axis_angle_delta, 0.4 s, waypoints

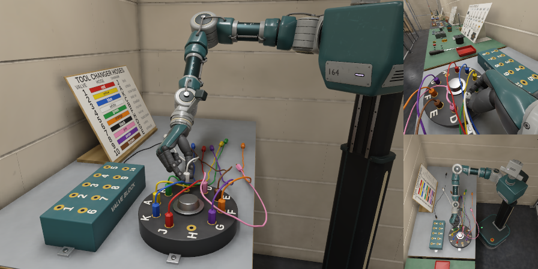R 545 -73 82, -13 61 -78, 98 18 -2, 3, tips 13 33 125, 16 57 126, 7 45 62, -11 44 55, -22 42 51. Base. Camera 808 504 404, -45 -83 -32, -88 47 1

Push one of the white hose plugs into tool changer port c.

position: 0.0 0.0 -1.0; gripper: 0.0; thumb: 0.3 1.7 -0.5; index: 0.3 -1.6 -0.6; ring: 0.0 -0.1 0.0; little: 0.1 -0.1 0.1
base: 0.0 0.0 0.0
